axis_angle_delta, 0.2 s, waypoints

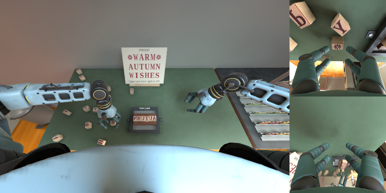R 343 -255 91, -2 39 -92, -100 -7 0, 38, tips 19 -27 131, 19 27 131, -19 28 131, -19 -28 131. L 251 182 52, -39 -1 -92, 3 -100 0, 39, tips 19 27 131, 19 -27 132, -19 -28 131, -19 28 131. Base. Head 0 60. Camera 119 -1 586, 50 0 -87, 0 -100 0

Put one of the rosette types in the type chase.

right position: 0.0 0.0 0.0; gripper: 3.9; thumb: 0.0 0.0 0.0; index: 0.0 0.0 0.0; middle: 0.0 -0.1 0.0; ring: 0.0 0.1 0.0
left position: 0.0 0.0 -1.0; rotation: -0.24 -0.95 -0.20 0.2; gripper: 3.7; thumb: 0.0 -0.2 0.0; index: 0.0 0.3 -0.1; middle: 0.0 0.2 0.0; ring: 0.0 -0.2 0.0
base: 0.0 0.0 0.0
head: 0.1 0.0
